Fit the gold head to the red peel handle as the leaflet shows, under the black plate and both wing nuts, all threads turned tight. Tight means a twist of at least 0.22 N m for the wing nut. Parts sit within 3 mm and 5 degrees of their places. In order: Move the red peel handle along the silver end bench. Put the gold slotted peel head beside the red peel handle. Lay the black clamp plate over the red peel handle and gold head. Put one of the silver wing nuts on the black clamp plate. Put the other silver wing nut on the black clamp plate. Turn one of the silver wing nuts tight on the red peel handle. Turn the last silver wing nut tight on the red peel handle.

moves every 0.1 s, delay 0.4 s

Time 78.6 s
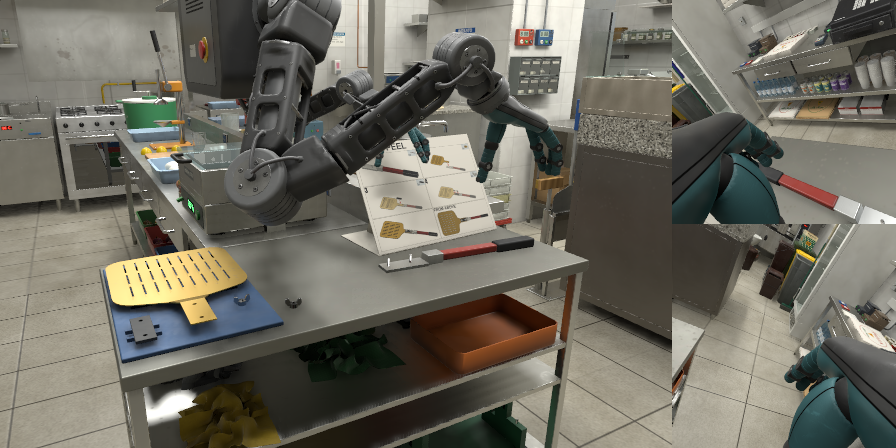C518 R574545460507599511597491521096t515488623i521606624m504606625r487607622e472547440 L541559566510598483404514525096t515512623i521394624m504394625r487393622e449543640

hold
R500498500 L500498500
R500492500e500492500 L500492500e500492500
R500483500e500483500 L500483500e500483500
R500476500e500477500 L500476500e500477500
R500472500e503476498 L500472500e502476500
R500472500e503477498 L500472500e502476500
R501476500e501477499 L500476500e501477500
R500479500e500478500 L500478500e500478500
R500480500e499478500 L500480500e500478500
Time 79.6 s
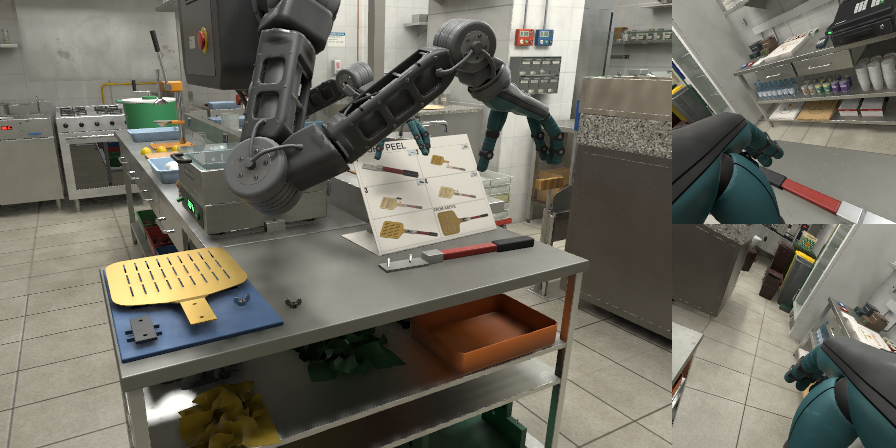C518 R574538460507599511597491521096t515488623i521606624m504606625r487607622e473539439 L541552566510598483404514525096t515512623i521394624m504394625r487393622e449535640

R500478500e500478500 L501478500e500478500
R500478500e499478500 L500479500e499478500
R500480500e498478501 L500480500e498478500
R500486500e496480503 L500486500e497480500
hold
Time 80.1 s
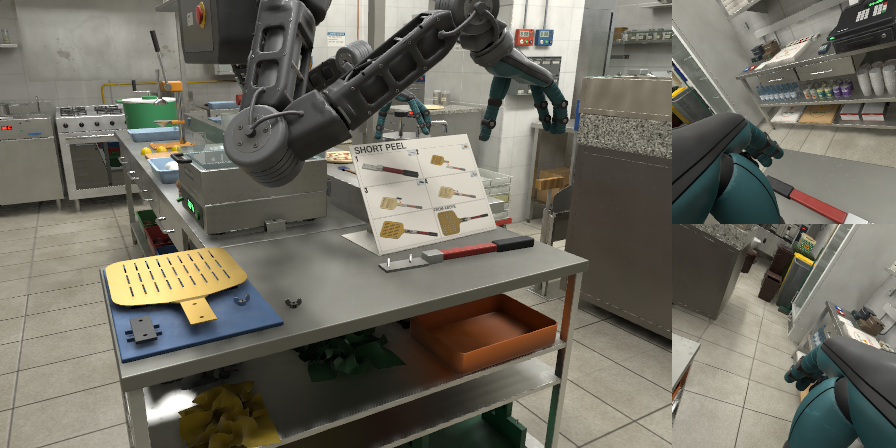C518 R574525460507599511597491521096t515488623i521606624m504606625r487607622e473528439 L541540565510598483404514525096t515512623i521394624m504394625r487393622e450524640

hold
hold
hold
R500499500
hold
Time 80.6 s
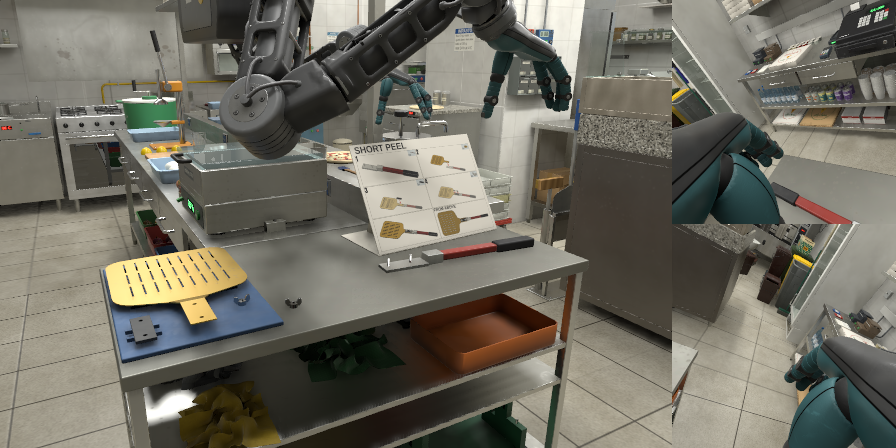C518 R574519460507599511597491521096t515488623i521606624m504606625r487607622e472520440 L541533566510598483404514525096t515512623i521394624m504394625r487393622e449517640

B496500494
B487500479
B475500460
B465500445
B461498439
L499500500 B463497443
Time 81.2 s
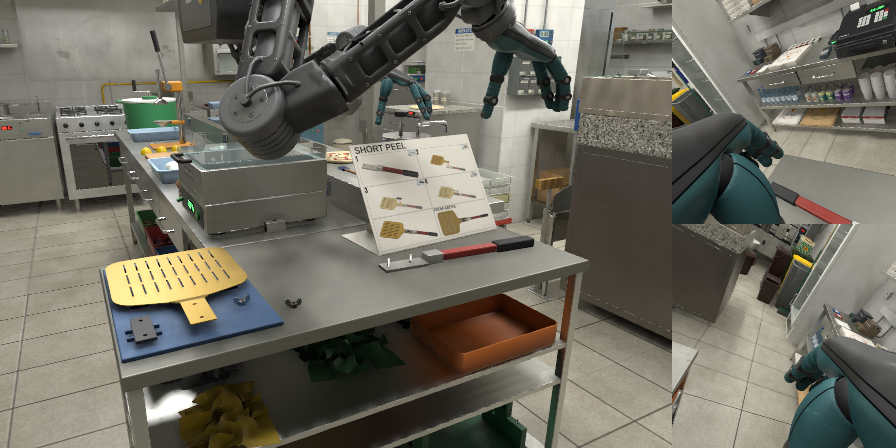C518 R573518458507599511597490520096t515488623i521606624m504606625r487607622e468520439 L541533565510598483405514526096t515512623i521394624m504394625r487393622e450517639

B472496455
B484497474
B495499489
B501500493
B502500486
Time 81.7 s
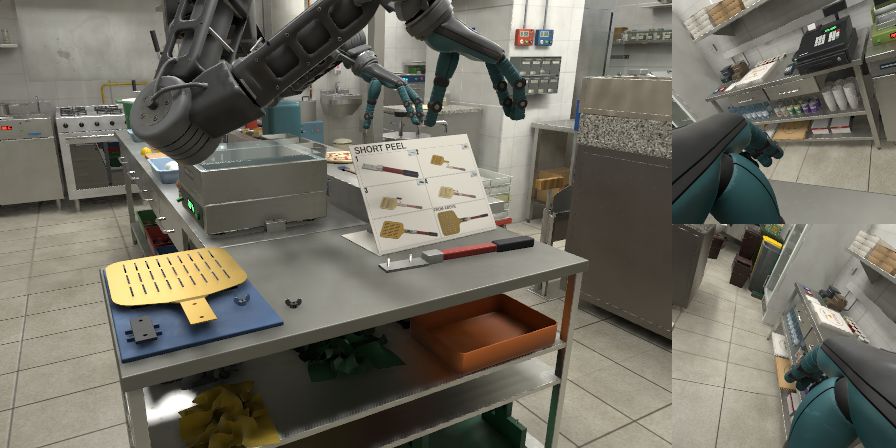C518 R541518428509599509600491502096t515488623i521606624m504606625r487607622e435520429 L529533539506598481411514544096t515512623i521394624m504394625r487393622e454517629

B501500475
B500501465
B500500457
B500500450
B499500443
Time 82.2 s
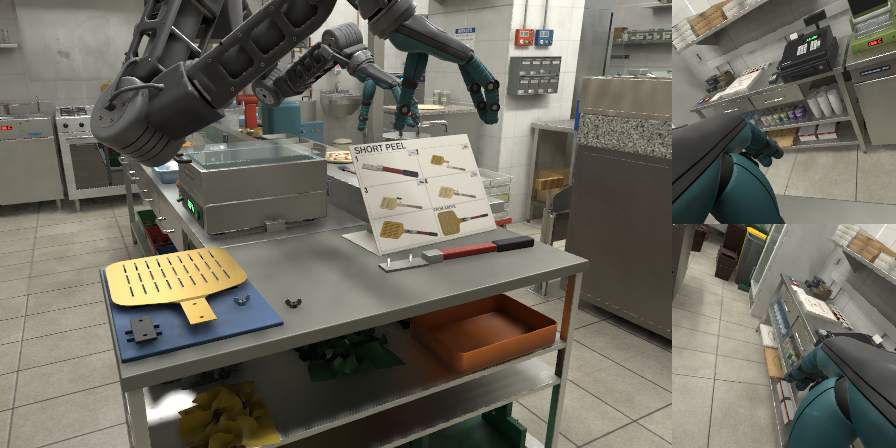C518 R534518422510599509599490496096t515488623i521606624m504606625r487607622e429520428 L528533533505598481414514549096t515512623i521394624m504394625r487393622e459517627

B499500436
B500499430
B500500425
B500500421
B500500417
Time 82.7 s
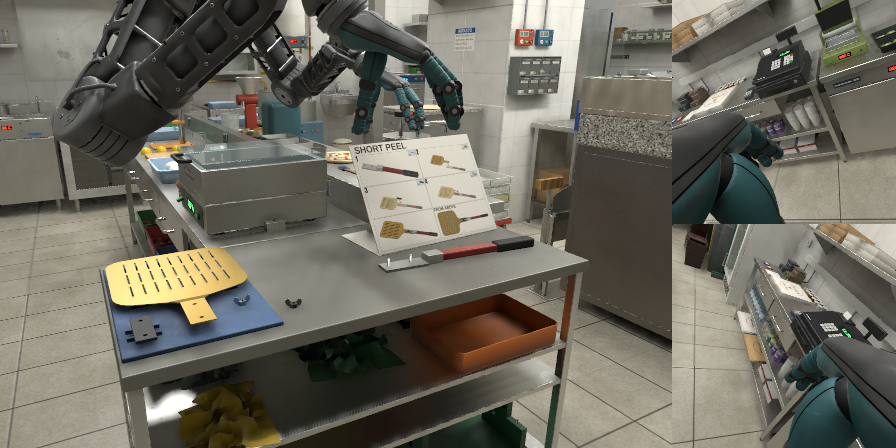C518 R515519406511599507597491480096t515488623i521606624m504606625r487607622e411520430 L528533517502598481423514562096t515512623i521394624m504394625r487393622e477517621

B500500414
B500500411
B500500410
B500500410
B500500412
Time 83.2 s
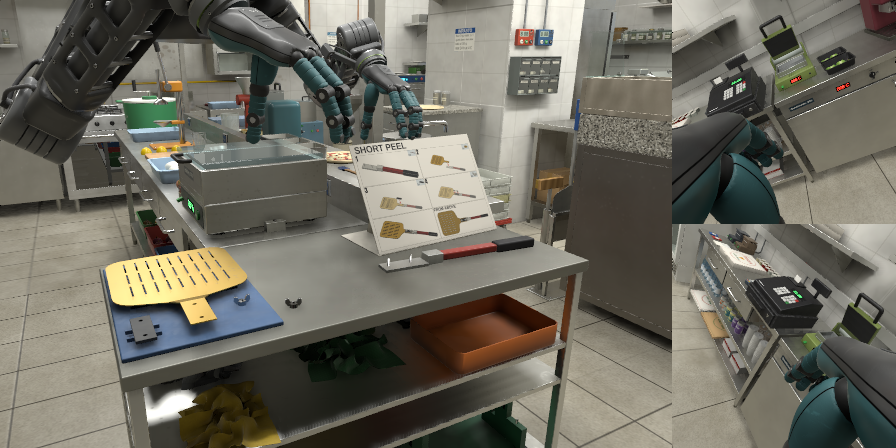C518 R480518388513599504588490454096t515488623i521606624m504606625r487607622e386520440 L522533490496598481443514581096t515512623i521394624m504394625r487393622e502517604

B500500413
B500500415
B500500418
B500500423
B500500428
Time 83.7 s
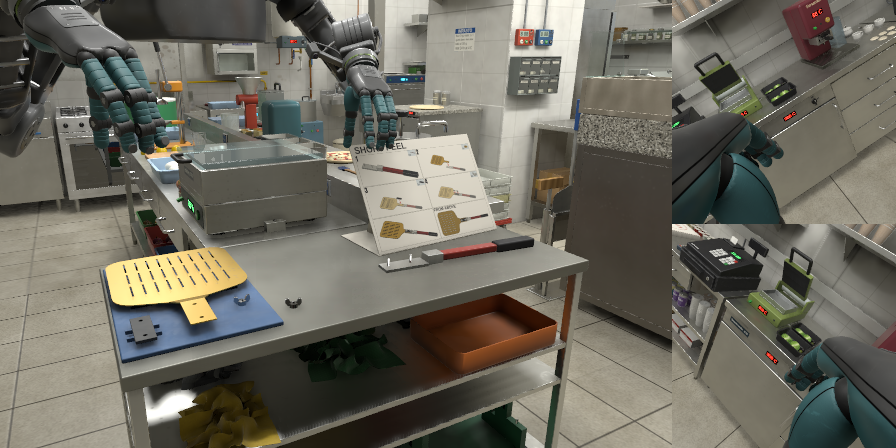C518 R435518379513599500570490429096t515488623i521606624m504606625r487607622e362520458 L507533464491598483471514595096t515512623i521394624m504394625r487393622e523517579

B500500433
B500500439
B500500447
B500500454
B500500462
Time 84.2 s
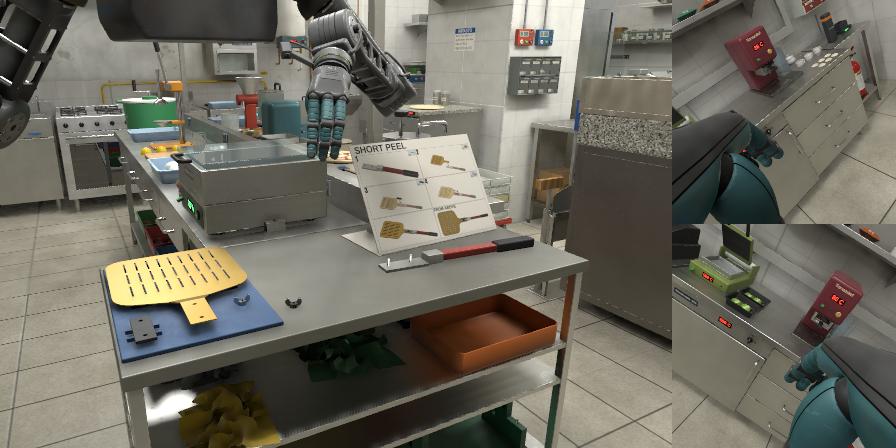C518 R396518384513599496548490413096t515488623i521606624m504606625r487607622e347520478 L488533446486598486497514599096t515512623i521394624m504394625r487393622e534517553

B500500470
B500500479
B500500487
hold
hold
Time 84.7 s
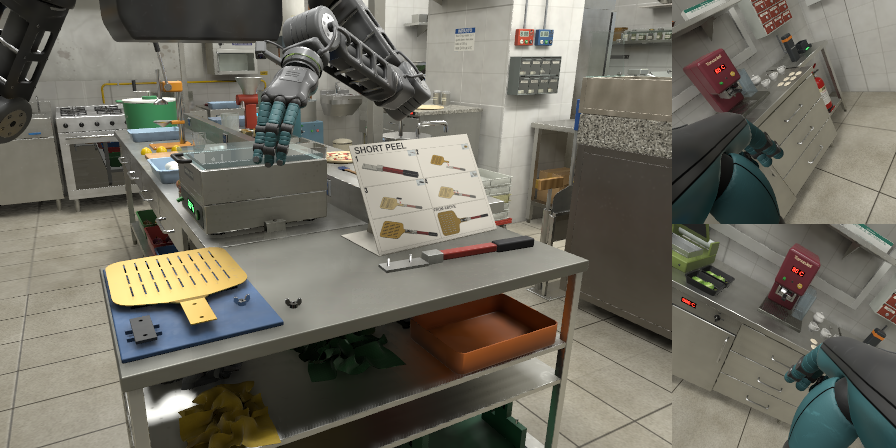C518 R372518392512599494533490406096t515488623i521606624m504606625r487607622e340520492 L474533438484598489514514598096t515512623i521394624m504394625r487393622e537517536

hold
hold
Li501500500r500505501
Lm501500500r500528499
Li502500500m502500500r501560478
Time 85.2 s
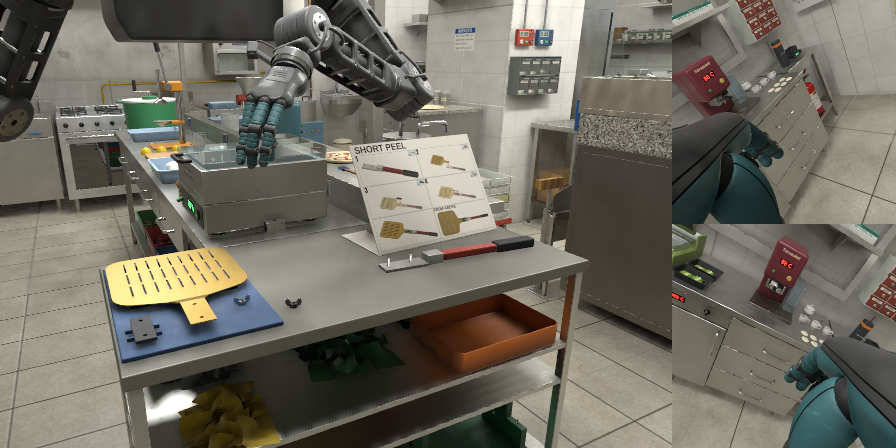C518 R368518394512599494530491405096t515488623i521606624m504606625r487607622e340520494 L471533436484598489517514598096t515512623i521394624m504394625r487393622e537517534

Lr502559452
Lr504535447
Lr502509470
Lr500501491
Lr500499496
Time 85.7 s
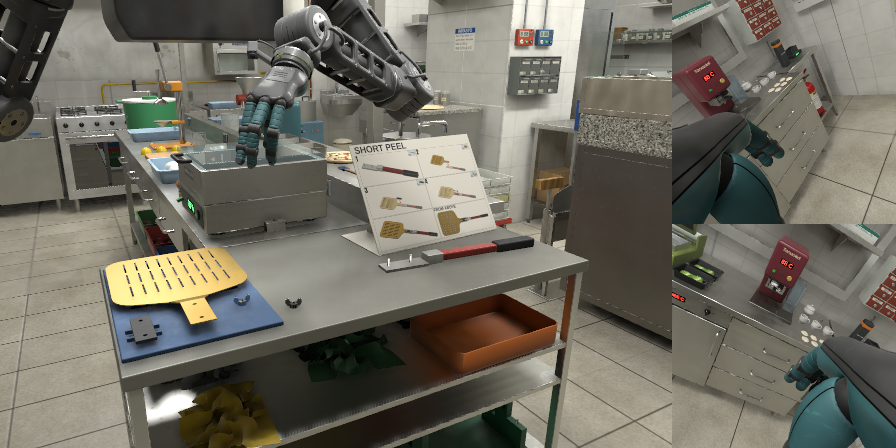C518 R368518394512599494530491405096t515488623i521606624m504606625r487607622e340520494 L471533436484598489517514598096t515512623i523395624m506394625r488452601e537517534

Lr500499496
Ri501500500r500495501
Rm501500500r500472499
Ri502500500m502500500r501440477
Rr502441452
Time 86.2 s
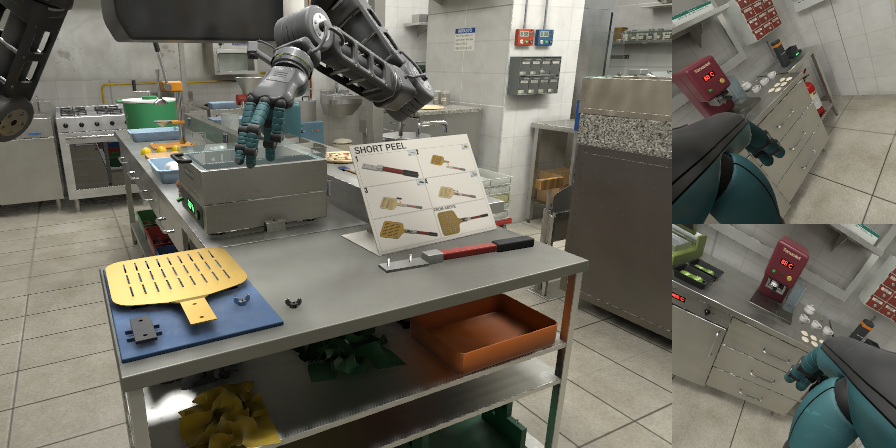C518 R368518394512599494530491405096t515488623i521606624m504606625r487607622e340520494 L471533436484598489517514598096t515512623i523394624m506394625r490460567e537517534

Rr505466451
Rr502492467
hold
Rr500500495
R503500499499498500500t500509501i501488501m500491500r500500498 L505500500499499499500t500491501i501512501m500509500
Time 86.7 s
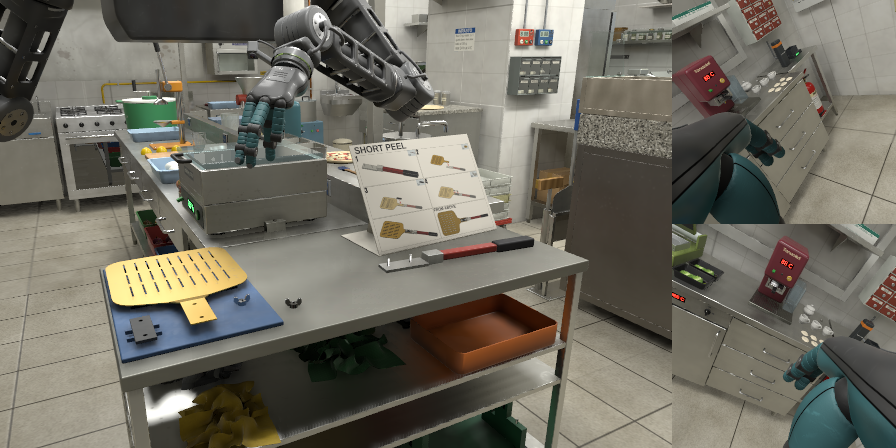C518 R368518394512599494530491405096t515488623i523606624m506606625r490540580e340520494 L471533436484598489517514598096t515512623i523394624m506394625r490460566e537517534

R511499498498492501500t500512501i501485501m500488500 L519499499496496498500t500488501i501515501m500512500
R522499497497486503500t500513501i500487500m500488500 L536499498493492496500t500487501i500513500m500512500
R532498496495479504500t500512500i500489500m500488500 L552499499490488494500t500488500i500511500m500512500
R538499496493474504500t500513500i500488500m500488500 L562500501487484492500t500487500i500511500m500512500
R540499497493472504500t500512500i500487500m500488500 L567501506486481493500t500489500i500506500m500512500
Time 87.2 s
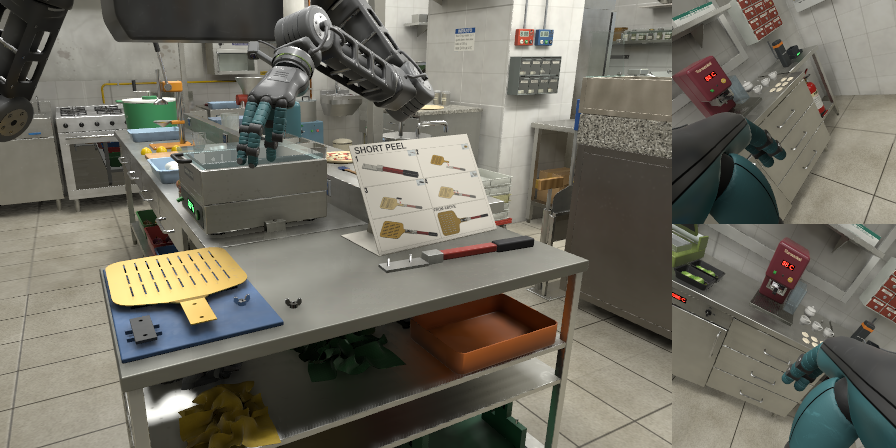C518 R370518393511599493534490406087t515495624i524595626m506599625r490540566e339520493 L474533436485598487515516598086t515505624i524405626m506401625r490460566e538516536

R541500498493471504500t500512500i500488500m500488500 L567503509487478494500t500495500i500504500m500505500
R541500498493471503500t500511500i500495500m500489500 L567505512488476496500m500501500
R540501500493471503500t500503500i500496500m501495500 L565507515488475498500t501490499i499507500m500504499r500500498e495496542
R539501502493471503500t500502500m501496500 L565509519490473501500t500498500i500501500m500502500r500501500e491497539
R539502503493471502500m500499500 L563510522491471504500t500488499i500506499m500508499r500500498e487500533
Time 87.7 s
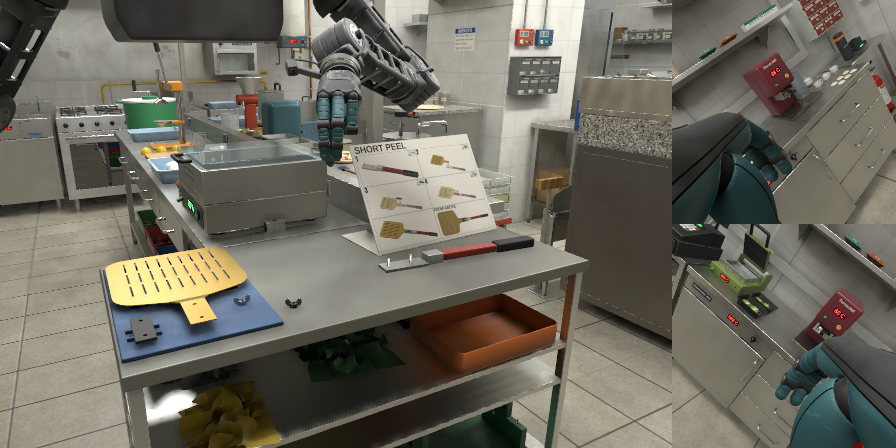C518 R388518391508599487571485431050t515514624i524576625m506581625r490540566e335518484 L505533437503594465490535593055t515488624i524418625m506418625r490460566e544513556

R539503504494471502500t501511498i499494499m500494498r500500498 L560512525493470506500t499504500i500497500m500499500r500500501
R539504506494471502500t500503500i500498500m500498500r500500499 L556514528495470507500
R539504507494471502500t501511498i500495499m500494499r500500498 L552514530496469509500
R538505509494471501500t499497501i500503501m500502501r500500501e508495468 L547515532495469510500e480508514
R537506511495471501500e512496468 L542516534495469510500e479509512
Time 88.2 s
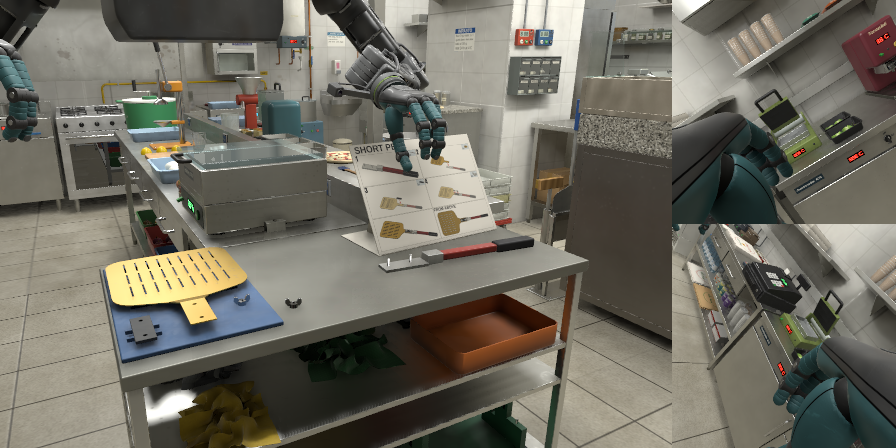C518 R408519392512597481596484476037t515521624i524572625m506573625r490540566e332514469 L537537447519587455449548572042t515480624i524423625m506423625r490460565e539512575

R537507514495471502500t499494501e514496468 L539517536495469509500e477510510
R536508515495470502500e517496468 L534518537495469509500e475512507
R536510518496470502500e521499470 L530518538494469509500e474512505
R536511521496471502500e525501473 L528519539494469509500
R535512524496471502500e528503477 L525520540494470509500
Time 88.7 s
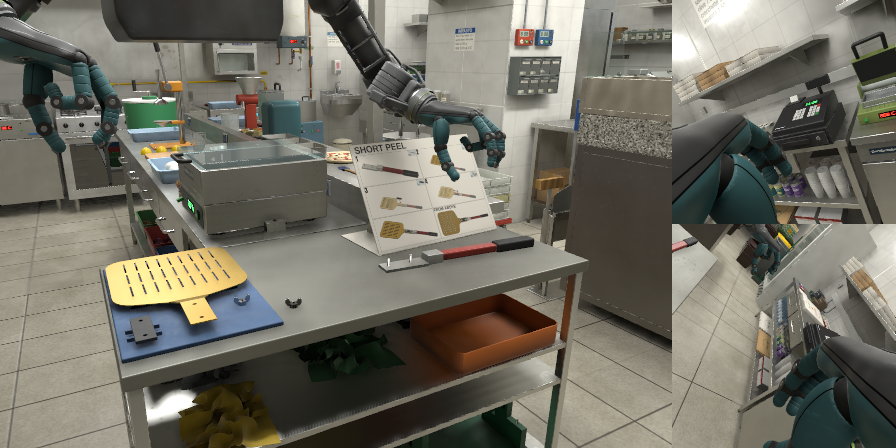C518 R428522397519596479595487528035t515522624i523572626m506572625r490540566e336511452 L561544463527588460414541531052t515487624i523420625m506420625r490460566e529515582

R533514528495471501500e530506482 L522520541493470509500
R533516532495470501500 L519520543493470509500
R531519538495470501500 L517520543494470509500
R529521543496471501500 L515521544494470508500
R526524550497473500500 L513521544495469508500e478509493
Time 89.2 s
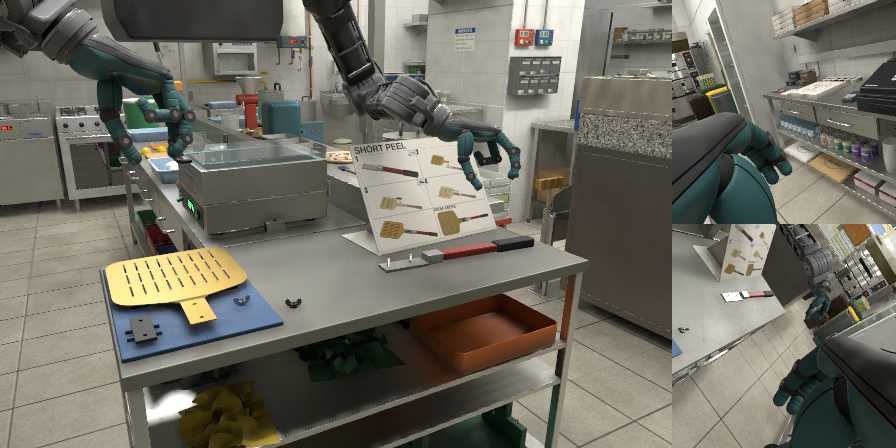C518 R446527408526595483569494572036t515521624i523572626m506572625r490540566e349512440 L575554484533588466406526478052t515487624i523420625m506420625r490460566e517520585

R522525554498475499500 L510523546496469508500e481508491
R517526556499477499500 L509522545496469508500e483509489
R511527557500480501500 L506523546497469508500e483509488
R506527558502484502500 L504523547497469507500e485508487
R503527558504487504500 L503523547498469506500e486507486
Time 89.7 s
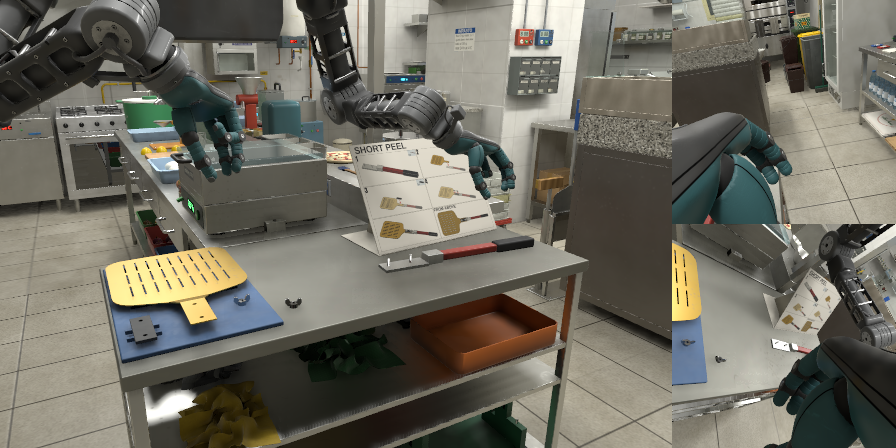C518 R460539431532594491527500596036t515521624i523572626m506572625r490540566e362516437 L582565507535590475428509431052t515487624i523420625m506420625r490460566e504525582

R499528558506490506500 L501525548498469505500e488506486
R496527558507492508500 L499526548498469505500e494504491
R493526558507494509500 L497527550498468504500e500500498
R491526557506496511500 L495528551498469502500e498501498
R489526555506498512500 L494529549497470501500e493502495
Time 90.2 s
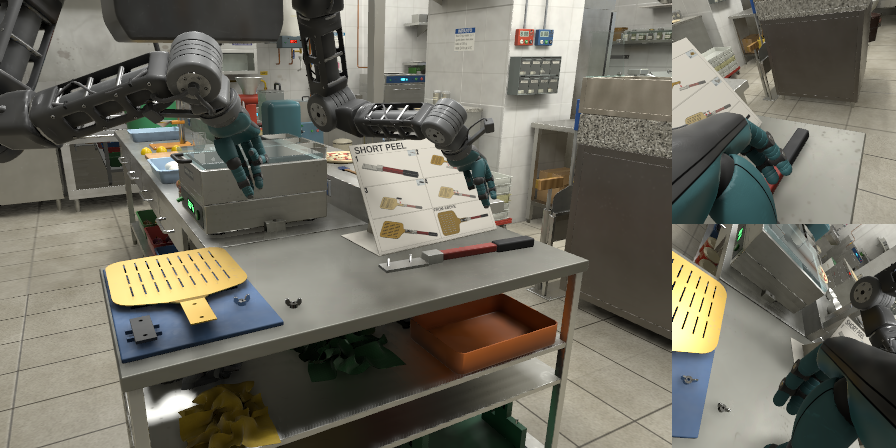C518 R463553460528596503499497600036t515521624i523572626m506572625r490540566e368523445 L584577531535593489474498403052t515487624i523420625m506420625r490460566e496529576

R487523550505500511500 L491529543497474500500e491503493
R488518540503501509500 L493524531497481500500e494502494
R492512527501501506500 L495518519498489500500
R496506512
L500502502
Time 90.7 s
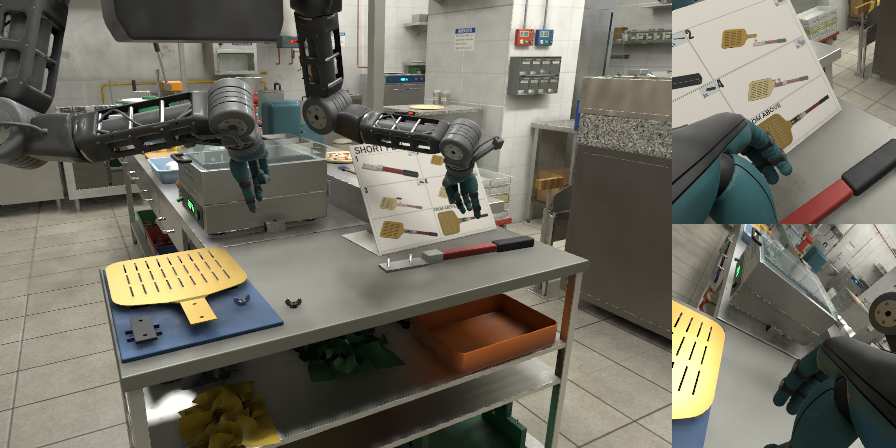C518 R458566489510598515495485599036t515521624i523572626m506572625r490540566e371528456 L581591556534594502526492404052t515487624i523420625m506420625r490460566e494530574

hold
hold
hold
L504507498500499500500
L507516496
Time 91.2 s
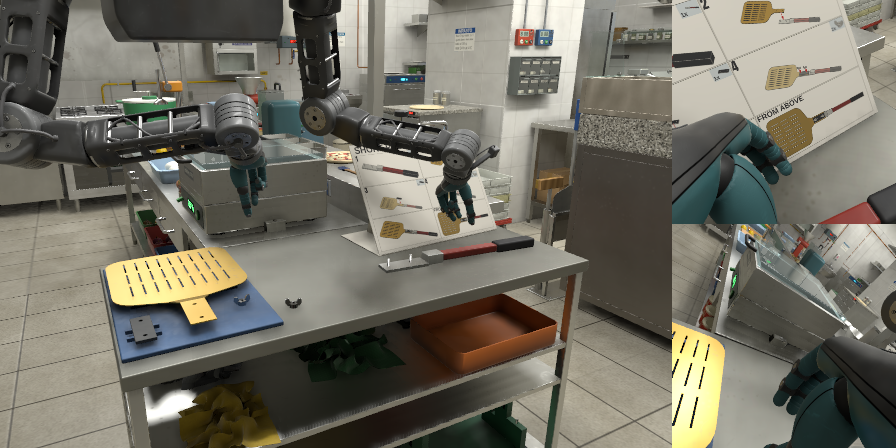C518 R455569496505599516496484599036t515521624i523572626m506572625r490540566e370529459 L580596561533594503535491407052t515487624i523420625m506419625r490460566e493530573

L511525494
L510530494
L508532495499499499500
L505531497
L503523499
L502514500e508500498
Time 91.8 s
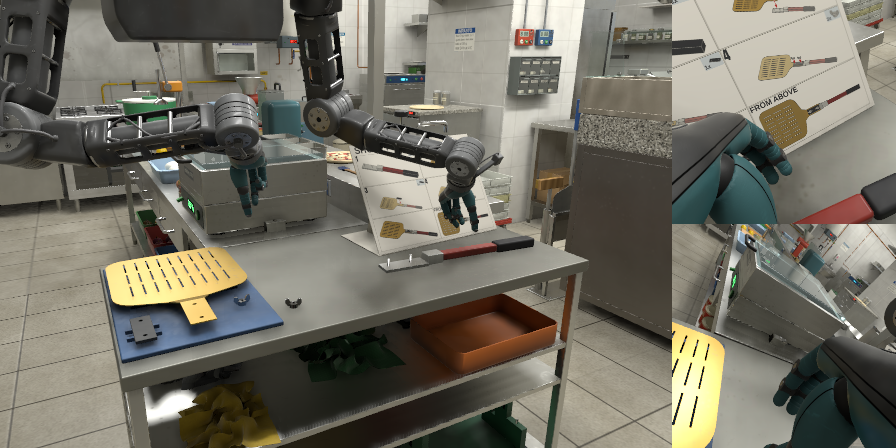C518 R455569496505599516496484599036t515521624i523572626m506572625r490540566e370529459 L583603559533594504536491407052t515487624i523420625m506419625r490460566e498531568

L501506500
hold
hold
hold
hold
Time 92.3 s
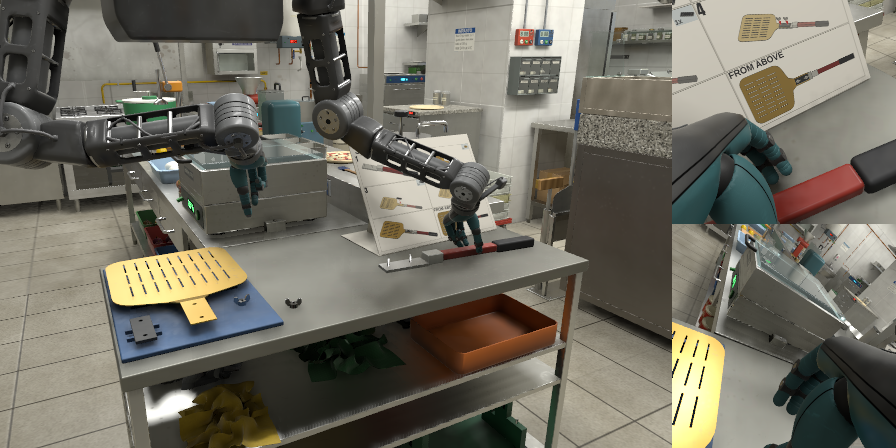C518 R455569496505599516496484599036t515521624i523572626m506572625r490540566e370529459 L585615558534594503537490408052t515487624i523420625m506419625r490460566e502532565

L499501499t500494500i500505500m500504500
hold
Li500505500m500504500
L500500499t500496500i500505500m501504500
Lt500497500i500505500m501504500
Lt500497500i500505500m500504500
Lt500497500i500505500m500504500
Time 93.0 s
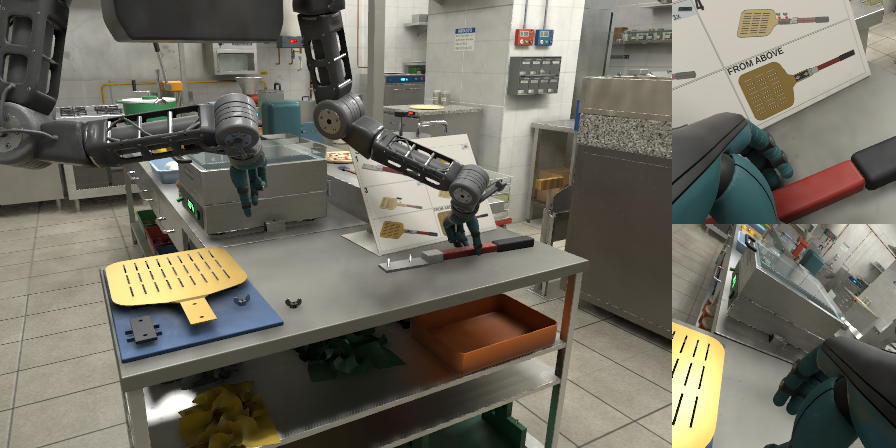C518 R455569496505599516496484599036t515521624i523572626m506572625r490540566e370529459 L585615558534594503537490408043t515481624i523424625m506423625r490460566e502532565

Lt500497500i500505500m500504500
Lt500497500i500505500m500504500
Lt500497500i500503500m500504500
Lt500496500i500500499m500504500
Lt500496500m500504500
